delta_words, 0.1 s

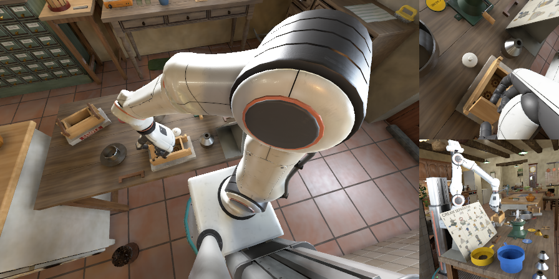R -252 627 288, -53 83 -18, 79 56 24, 25, tips 23 33 154, 24 99 156, 9 62 105, -14 57 94, -30 56 85. Base. Camera 739, 0 88 47, 100 0 0

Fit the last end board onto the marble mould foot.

R right 3 down 5 cw 1 close 4t501502501i500495500m500500500r500500499l500500500 B500500500
